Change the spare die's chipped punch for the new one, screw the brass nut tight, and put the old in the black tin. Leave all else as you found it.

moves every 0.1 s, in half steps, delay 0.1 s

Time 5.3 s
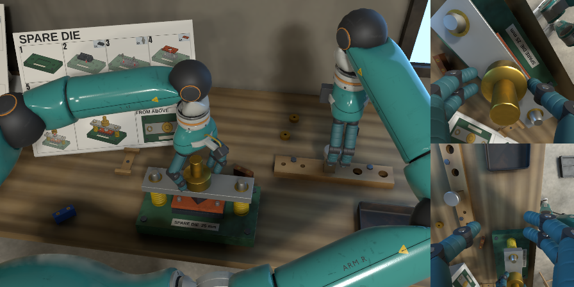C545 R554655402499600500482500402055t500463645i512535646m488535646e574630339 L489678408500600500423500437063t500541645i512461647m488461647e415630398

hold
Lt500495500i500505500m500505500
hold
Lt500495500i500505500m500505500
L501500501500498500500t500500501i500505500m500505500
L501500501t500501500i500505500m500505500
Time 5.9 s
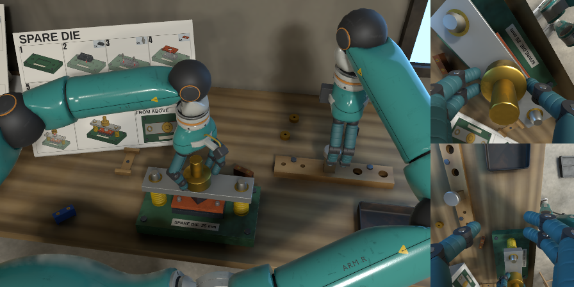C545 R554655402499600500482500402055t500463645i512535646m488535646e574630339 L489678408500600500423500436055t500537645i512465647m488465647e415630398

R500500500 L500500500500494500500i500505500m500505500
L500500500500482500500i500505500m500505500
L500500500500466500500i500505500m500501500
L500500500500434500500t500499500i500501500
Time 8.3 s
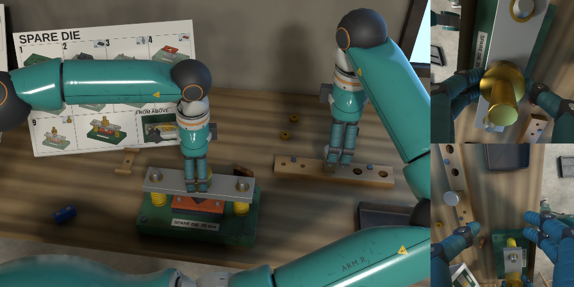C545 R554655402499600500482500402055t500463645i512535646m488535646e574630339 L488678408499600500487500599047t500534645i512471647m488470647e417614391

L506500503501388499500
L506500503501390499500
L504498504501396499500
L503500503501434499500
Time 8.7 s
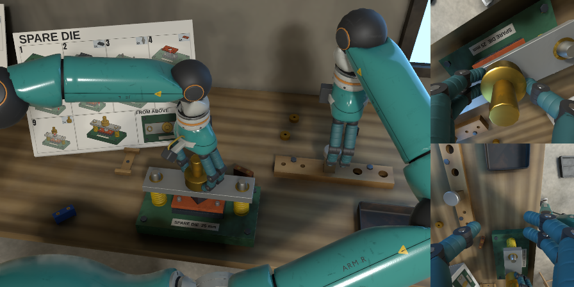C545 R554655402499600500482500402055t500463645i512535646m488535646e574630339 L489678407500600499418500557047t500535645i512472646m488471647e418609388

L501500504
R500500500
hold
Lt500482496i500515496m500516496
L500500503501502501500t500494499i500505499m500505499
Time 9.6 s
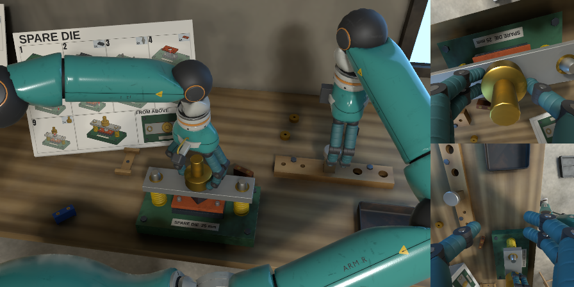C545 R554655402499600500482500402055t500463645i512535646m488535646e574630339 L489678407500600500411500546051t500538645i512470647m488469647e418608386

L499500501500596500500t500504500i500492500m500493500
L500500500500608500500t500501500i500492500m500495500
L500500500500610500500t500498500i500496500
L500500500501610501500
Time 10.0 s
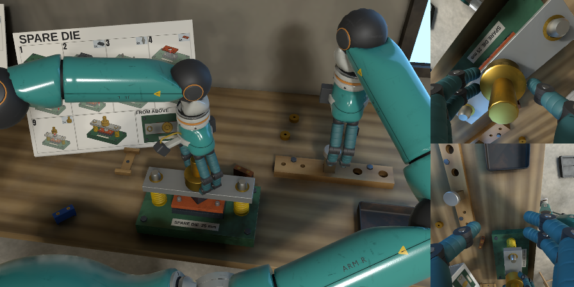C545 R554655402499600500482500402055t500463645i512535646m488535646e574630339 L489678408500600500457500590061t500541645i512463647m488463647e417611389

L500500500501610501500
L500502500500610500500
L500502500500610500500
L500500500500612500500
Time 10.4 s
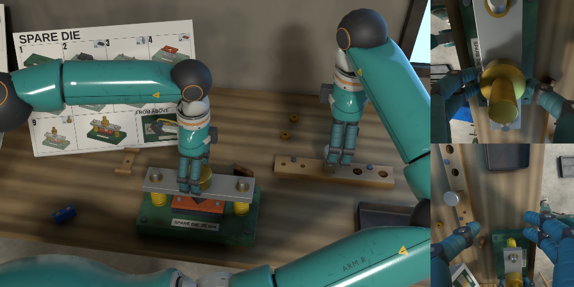C545 R554655402499600500482500402055t500463645i512535646m488535646e574630339 L489678408500600500538500593060t500539645i512462647m488463647e416615392

L500500500500612500500
L500500500500610500500
L500500500500610500500
L500500500500612500500e503512506
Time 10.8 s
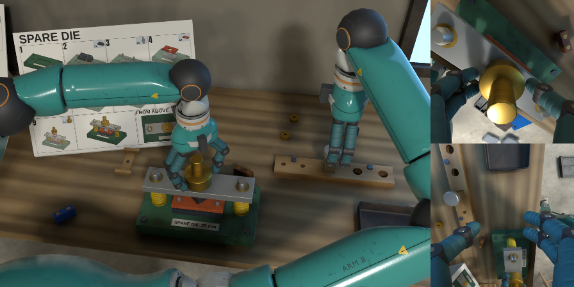C545 R554655402499600500482500402055t500463645i512535646m488535646e574630339 L489678408500600500594500534060t500539645i512462647m488463647e415620395

L500502500500612500500
L500500500500610500500
L500500500501610501500
L500500500500610500500
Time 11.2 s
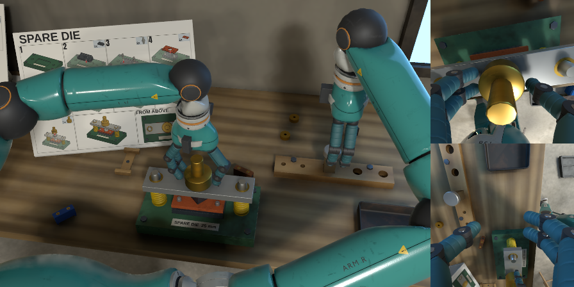C545 R554655402499600500482500402055t500463645i512535646m488535646e574630339 L489678408500600500588500453060t500539645i512462647m488463647e415623396

L500500500500610500500
L499500501500612500500
L500500500500612500500
L500500500500610500500
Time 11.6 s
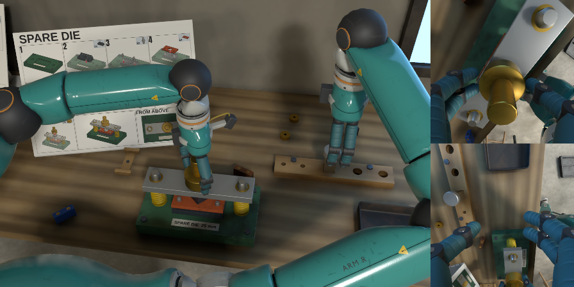C545 R554655402499600500482500402055t500463645i512535646m488535646e574630339 L489678408500600500524500403060t500539645i512462647m488463647e415626397

L500502500500612500500
L500500500500610500500
L500500500500602500500
L500500500500564500500
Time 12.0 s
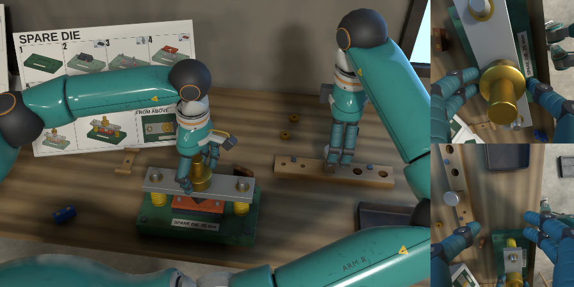C545 R554655402499600500482500402055t500463645i512535646m488535646e574630339 L489678408500600500444500417060t500539645i512462647m488463647e415629398

L500500500500524500500
L500500500
hold
Lt500496500i500504500m500504500
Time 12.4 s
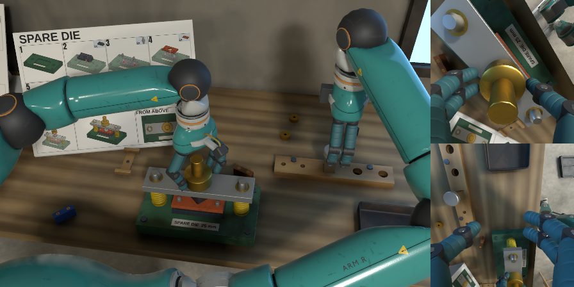C545 R554655402499600500482500402055t500463645i512535646m488535646e574630339 L489678408500600500422500437060t500539645i512462647m488463647e415630398

Lt500495500i500505500m500505500
L500500500500498500500t500495500i500505500m500505500
L500500500500496500500t500495500i500505500m500505500
L500500500500494500500t500501500i500505500m500505500
L500500500500484500500t500495499i500503499m500504499
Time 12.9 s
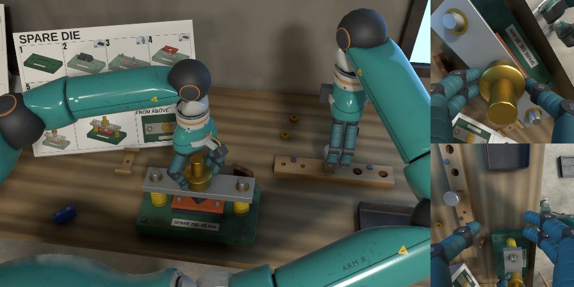C545 R554655402499600500482500402055t500463645i512535646m488535646e574630339 L489678408500600500423500436051t500535646i512467647m488467647e415630398

L500500500500466500500t500485497i500509498m500510498
L500500500500432500500t500476493i500515496m500516496
L500498500500404500500m500516496e499484496
L501498501500392500500t500478494i500516497m500517496
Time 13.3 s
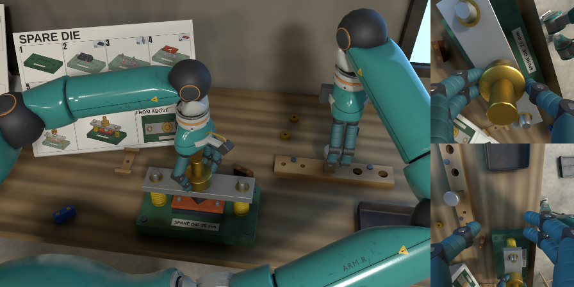C545 R554655402499600500482500402055t500463645i512535646m488535646e574630339 L489678408500600500445500417048t500533645i512469646m488469647e415630398

L501498501500390500500t500480495i500515497m500516496
L501498501500388500500t500481495i500514497
L500498500500388500500i500513497m500515497
L500498500500390500500t500482495m500514497
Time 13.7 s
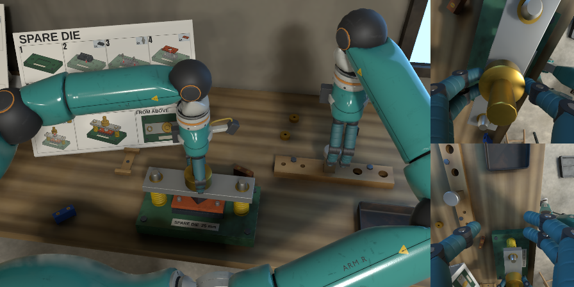C545 R554655402499600500482500402055t500463645i512535646m488535646e574630339 L489678408500600500524500403047t500533645i512469646m488469646e415626397

L500498500500388500500t500482496e499480493
L500498500500388500500t500483496i500512498
L500498500500388500500
L500498500500388500500m500513497
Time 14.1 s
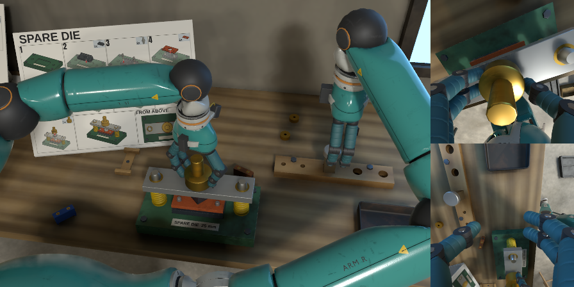C545 R554655402499600500482499402055t500463645i512535646m488535646e574630339 L489678408500600500588500452047t500533645i512469646m488469646e415623396

L500498500501390499500
L500498500501388499500
L500498500500388500500e503480489
L501498499499390499500
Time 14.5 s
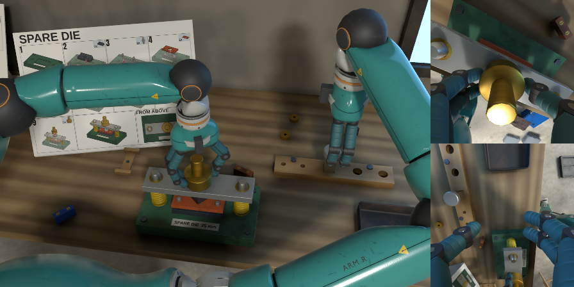C545 R554655402499600500482500402055t500463645i512535646m488535646e574630339 L489678408500600501594500534048t500533645i512469647m488469646e415620395

L501498499500388500500
L501498499500390500500
L501500499500390500500
L501498499501390499500e502474484
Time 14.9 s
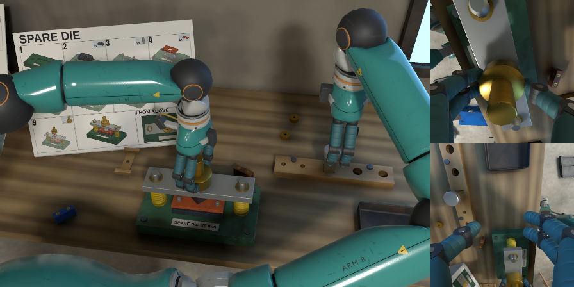C545 R554655402499600500482500402055t500463645i512535646m488535646e574630339 L489678408500600500538500593047t500533645i512469647m488469646e416616392

L501498499501388499500
L501500499500390500500
L501500499500390500500
L501500499500390500500
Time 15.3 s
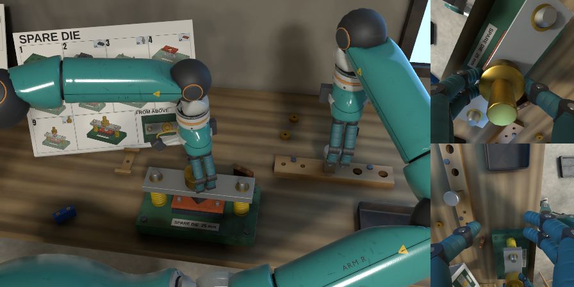C545 R554655402499600500482500402055t500463645i512535646m488535646e574630339 L489678408500600500456500590048t500533645i512469647m488469646e417611389

L501500499500396500500
L501500499500434500500
hold
hold
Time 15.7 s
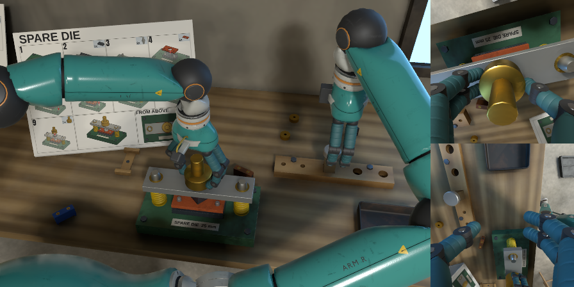C545 R554655402499600500482499402055t500463645i512535646m488535646e574630339 L489678408500600500409500541047t500534645i512469647m488469646e418608386

hold
Lt500492498i500506499m500506499
L501500499500508500500t500499500i500501500m500501500
L501500499500520500500t500501500i500498500m500498500
L501500499500536500500t500502500i500497500m500497500
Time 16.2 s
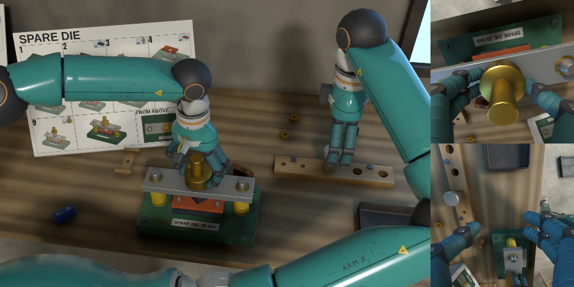C545 R554655402499600500482500402055t500463645i512535646m488535646e574630339 L489678408500600500409500542049t500535645i512469647m488469646e418608386

L500500500500568500500t500503500i500496500m500496500
L501500501500596500500t500503500i500496500m500496500
L499500501500608500500
L499500501500610500500t500501500i500497500m500497500e494514511
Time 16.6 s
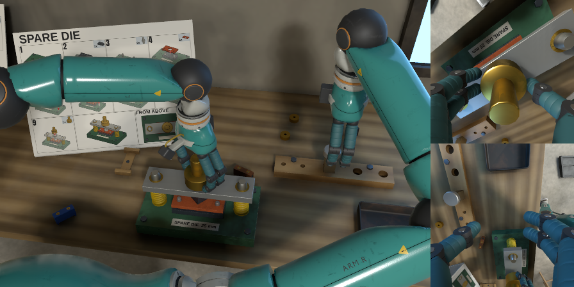C545 R554655402499600500482500402055t500463645i512535646m488535646e574630339 L489677408500600500439500579056t500539646i512465647m488465646e417611389

L499500501500610500500
L500500500500610500500t500499500
L500500500500612500500
L500500500500610500500
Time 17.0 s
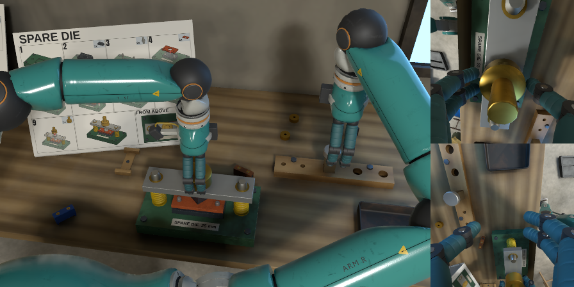C545 R554655402499600500482500402055t500463645i512535646m488535646e574630339 L489677408500600500518500598059t500539646i512463647m488463646e416614392

L500502500500610500500
L500502500501610499500
L500500500501610499500
L500500500500612500500
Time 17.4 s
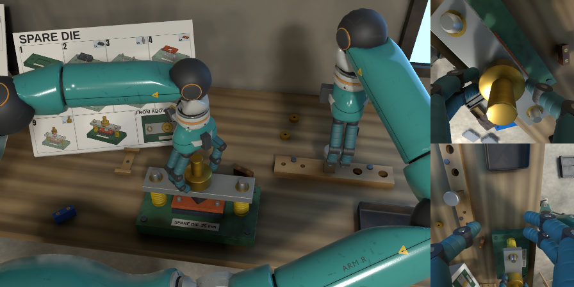C545 R554655402499600500482500402055t500463645i512535646m488535646e574630339 L489678408500600500585500553059t500539646i512463647m488463646e415619394

L500500500501612501500
L500500500501610501500
L500500500500612500500
L500502500500610500500
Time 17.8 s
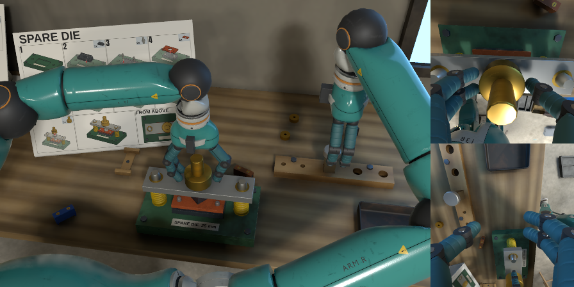C545 R554655402499600500482500402055t500463645i512535646m488535646e574630339 L489677408500600500596500472059t500539646i512463647m488462646e415623396

L500500500500610500500
L500500500500612500500
L500500500500612500500
L500500500500610500500
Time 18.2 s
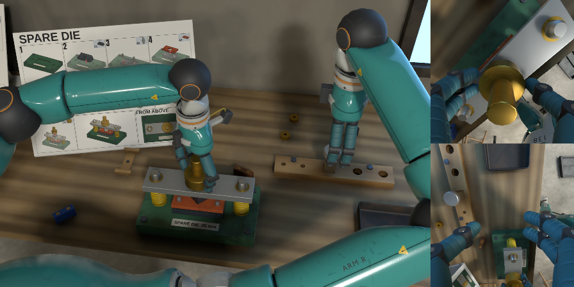C545 R554655402499600500482500402055t500463645i512535646m488535646e574630339 L489678408500600500543500410059t500539646i512463647m488462646e415626397

L500500500500610500500
L500500500500612500500e501506501
L500500500501612501500
L500500500500602500500
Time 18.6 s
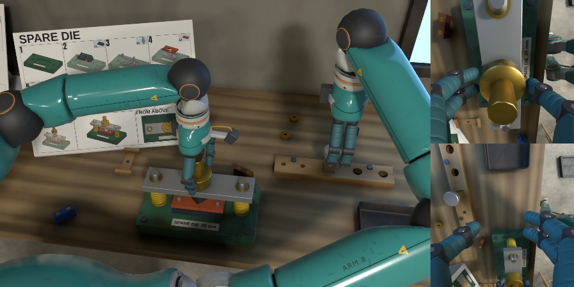C545 R554655402499600500482500402055t500463645i512535646m488535646e574630339 L489677408500600500462500407059t500539646i512463647m488462646e415629398

L500500500500564500500
L500500500500524500500
hold
hold
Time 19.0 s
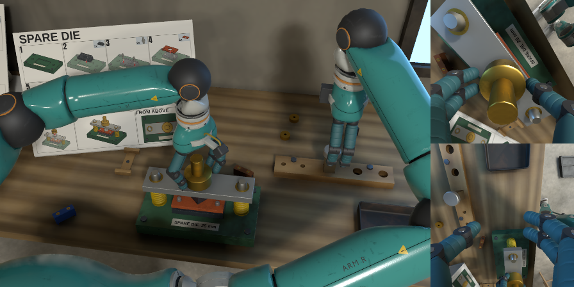C545 R554655402499600500482500402055t500463645i512535646m488535646e574630339 L489677408500600500422500437059t500539646i512463647m488462646e415630398

Lt500496500i500504500m500504500
L500502500500498500500t500495500i500505500m500505500
Lt500495500i500505500m500505500
L500500500500494500500t500499500i500505500m500505500
L500500500500482500500t500499500i500501500m500501500
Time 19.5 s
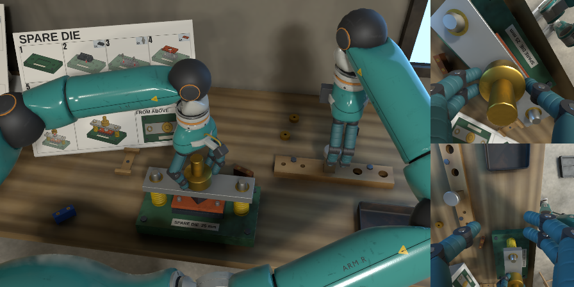C545 R554655402499600500482500402055t500463645i512535646m488535646e574630339 L489678408500600500423500436052t500535646i512467647m488466646e415630398

L501500501500464500500t500490498i500506499m500506499
L499500501500434500500t500480495i500513497m500513497
L500498500500406500500t500475493i500518496m500517496
L501498501500392500500t500477493i500517496
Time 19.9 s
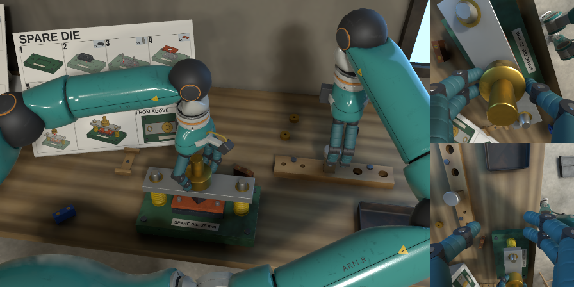C545 R554655402499600500482500402055t500463645i512535646m488535646e574630339 L489678408500600500445500417048t500534645i512468646m488468646e415629398

L501498501500388500500t500478494
L500498500500388500500t500479495i500515497m500515497e497480494
L500498500500388500500t500480495m500514497
L500498500500390500500t500481495i500514497
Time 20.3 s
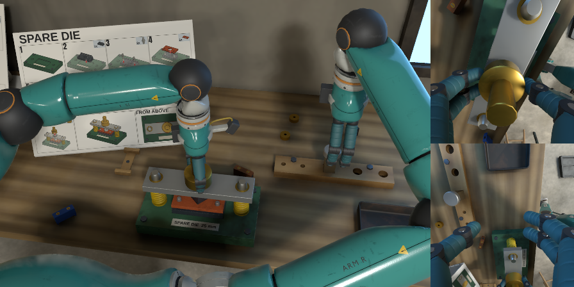C545 R554655402499600500482500402055t500463645i512535646m488535646e574630339 L489678408500600500524500403047t500533645i512469646m488469646e415626397

L500498500500388500500t500482495m500513497
L500498500500388500500t500483496i500513497
L500498500500388500500
L500498500500390500500
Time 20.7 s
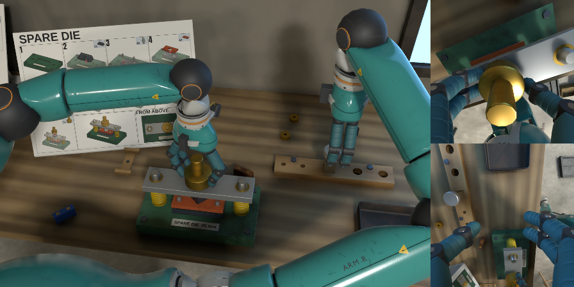C545 R554655402499600500482499402055t500463645i512535646m488535646e574630339 L489678408500600500588500453048t500533645i512469647m488468646e415623396

L500498500501390499500
L500498500501390499500e499476490
L500498500500388500500
L501498499500388500500
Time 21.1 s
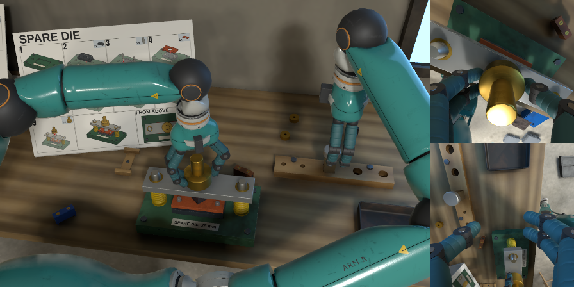C545 R554655402499600500482499402055t500463645i512535646m488535646e574630339 L489677408500600500594500533048t500533645i512468647m488468646e415620395

L501498499500390500500
L501498499499390499500
L501498499499388499500
L501498499501390499500
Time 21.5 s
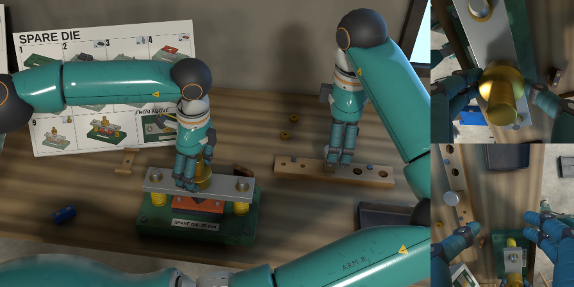C545 R554655402499600500482500402055t500463645i512535646m488535646e574630339 L489677408500600500538500593048t500533645i512468647m488468646e416616393

L501498499500390500500e505474482
L501500499500390500500
L503500497500388500500
L503498497500390500500
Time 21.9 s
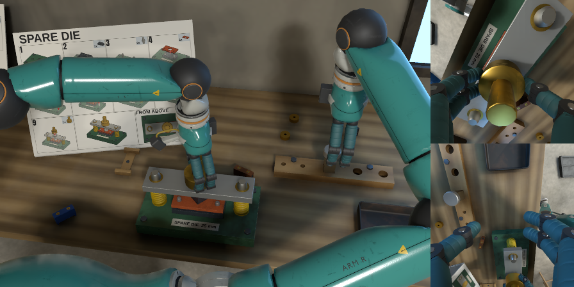C545 R554655402499600500482499402055t500463645i512535646m488535646e574630339 L489677408500600500457500590048t500533645i512469647m488469646e417611389

L501498499500396500500
L501500499500436500500
L503500500500478500500
hold
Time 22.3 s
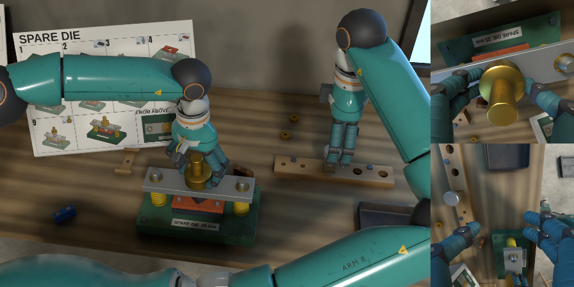C545 R554655402499600500482500402055t500463645i512535646m488535646e574630339 L489677408500600500409500542048t500534646i512469646m488469646e418608386

hold
L501500499500504500500t500487497i500509498m500509498
L500500500500508500500t500495499i500503499m500503499
L500500500500520500500t500501500i500499500m500499500
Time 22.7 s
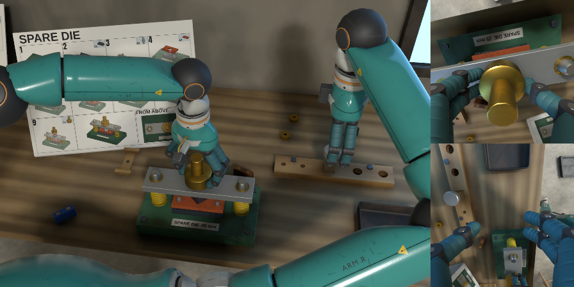C545 R554655402499600500482500402055t500463645i512535646m488535646e574630339 L489677408500600500408500540048t500534646i512469646m488469646e418608386

L500500500500536500500t500502500i500498500m500498500
L500500500500568500500t500503500i500497500m500497500
L500500500500596500500t500503500i500496500m500496500
L500500500500608500500t500503500
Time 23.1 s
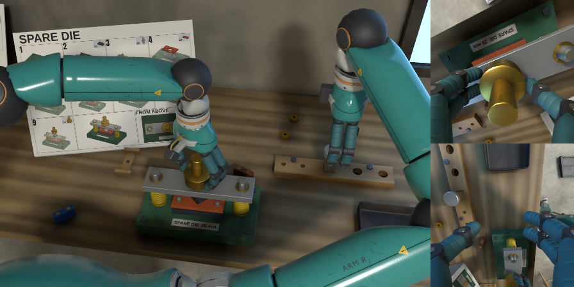C545 R554655402499600500482500402055t500463645i512535646m488535646e574630339 L489677408500600500425500566053t500537646i512467646m488467646e418609388

L499500501500610500500i500497500m500497500
L499500501500610500500t500501500
L500500500500610500500
L500500500501610501500
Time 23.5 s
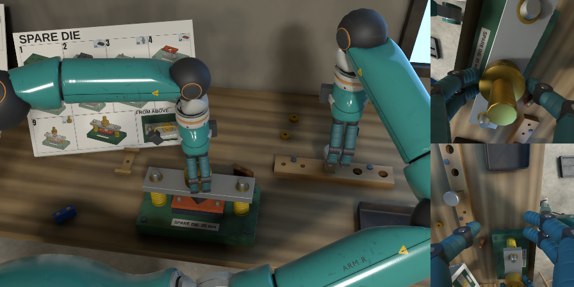C545 R554655402499600500482500402055t500463645i512535646m488535646e574630339 L489677408500600500497500600059t500539646i512463646m488463646e416614392

L500502500501612501500
L500502500500612500500
L500500500500612500500
L500500500500610500500e497510506
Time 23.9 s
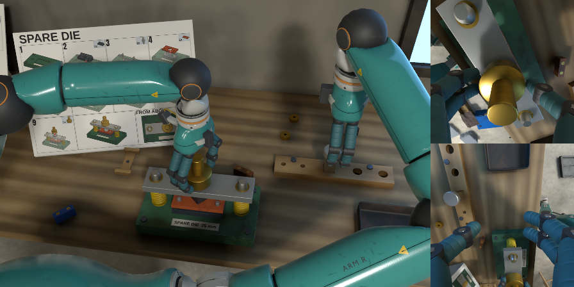C545 R554655402499600500482500402055t500463645i512535646m488535646e574630339 L489677408500600500573500569059t500539646i512463646m488463646e415618394

L500500500500610500500
L500500500500610500500
L500502500500612500500
L500500500500612500500
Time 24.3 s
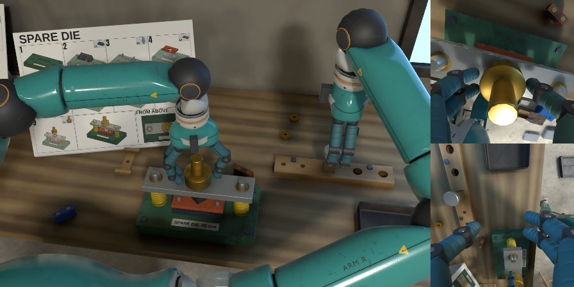C545 R554655402499600500482500402055t500463645i512535646m488535646e574630339 L489677408500600500600500493059t500539646i512463646m488463646e415621396

L500500500500610500500
L500500500500610500500
L500500500500610500500
L500500500500612500500
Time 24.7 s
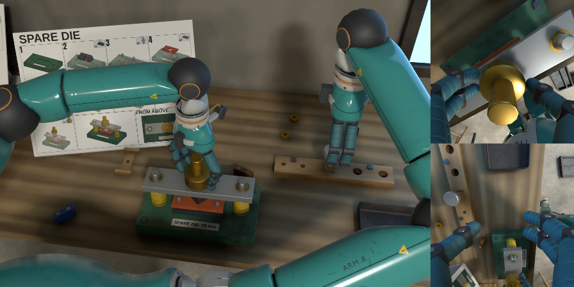C545 R554655402499600500482500402055t500463645i512535646m488535646e574630339 L489677408500600500562500421059t500539646i512463646m488463646e415625397

L500500500500612500500
L500502500500610500500
L500500500500610500500
L500500500500610500500
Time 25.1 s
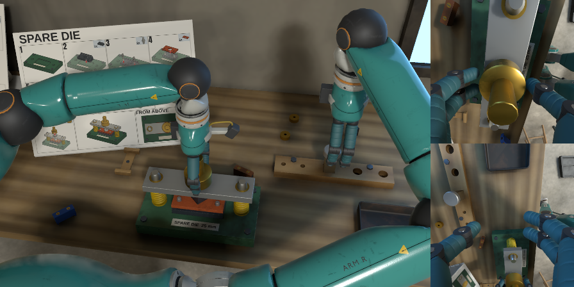C545 R554655402499600500482500402055t500463645i512535646m488535646e574630339 L489677408500600500482500402059t500539646i512463646m488463646e415628398

L500500500501604499500
L500500500500564500500
L499500501500522500500
L500500500
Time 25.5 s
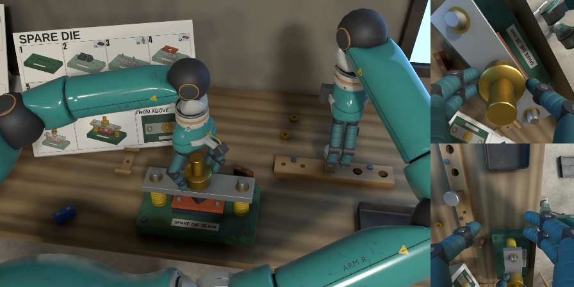C545 R554655402499600500482500402055t500463645i512535646m488535646e574630339 L489677408500600500423500436059t500539646i512463646m488463646e415630399

hold
Lt500496500i500504501m500504501
Lt500495500i500505501m500505501
L500500500500498500500t500495500i500505500
Lt500495500i500506500m500505500
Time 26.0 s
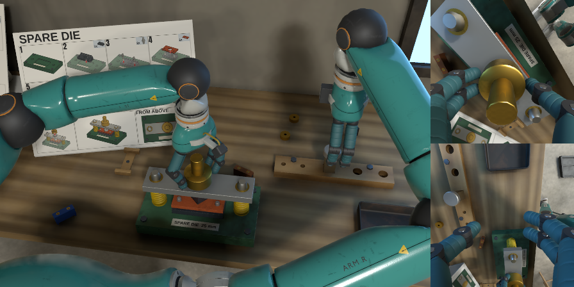C545 R554655402499600500482500402055t500463645i512535646m488535646e574630339 L489677408500600500422500437054t500537646i512466647m488465647e415630399

L500500500500494500500t500499500i500501500m500506500
L500500500500482500500t500496499i500503499m500503499
L500500500500464500500t500486497i500510498m500510498
L500500500500432500500t500477494i500517496m500516496
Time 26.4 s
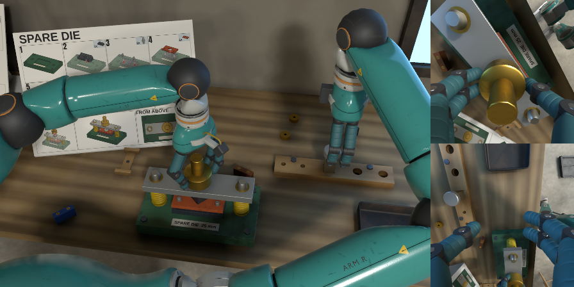C545 R554655402499600500482500402055t500463645i512535646m488535646e574630339 L489677408500600500427500432051t500535646i512467647m488468647e415630399

L500498500500406500500t500475492i500519495m500519495
L500498500500394500500t500474492i500520495m500519495e502484496
L500498500500388500500
L500498500500388500500m500519495
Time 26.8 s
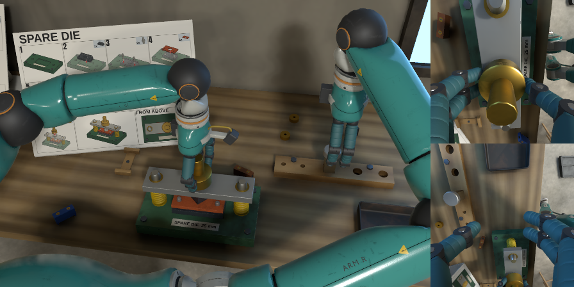C545 R554655402499600500482499402055t500463645i512535646m488535646e574630339 L489677408500600500481500402047t500533645i512468647m488469647e415628398

L500498500500388500500
L500498500500388500500
L499498501500388500500e499480493
L499498501500388500500
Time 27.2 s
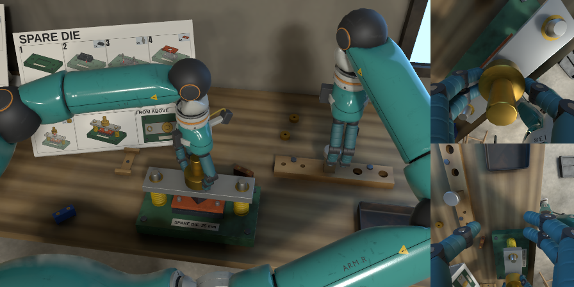C545 R554655402499600500482500402055t500463645i512535646m488535646e574630339 L489677407500600500561500420047t500533645i512468647m488469647e415626397

L499498501500390500500
L499498501500390500500
L499498501500388500500
L499498501500388500500
